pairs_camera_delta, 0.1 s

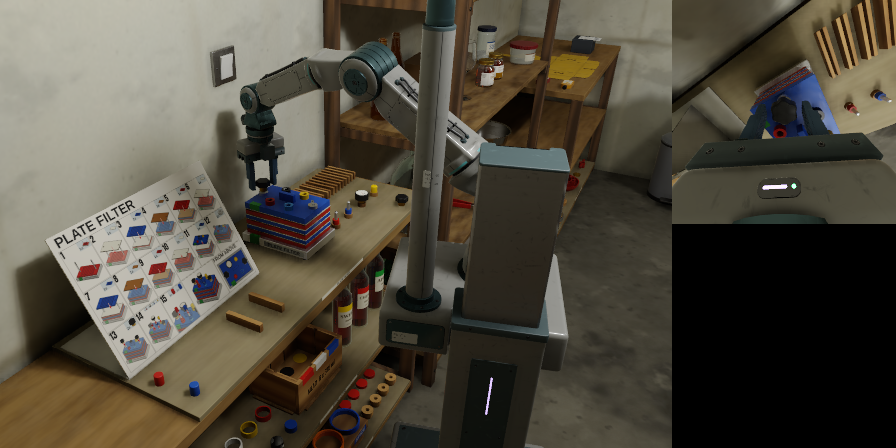R -188 -107 1593, -1 88 48, 82 -27 50, 50. Base. Camera 833, 0 -88 -48

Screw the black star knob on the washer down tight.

position x=+1 y=+0 z=+0 rotation rx=+0.1 ry=+0.0 rz=+0.0 grip=-46 | base forward=+0 left=+0 turn_left=+0.0
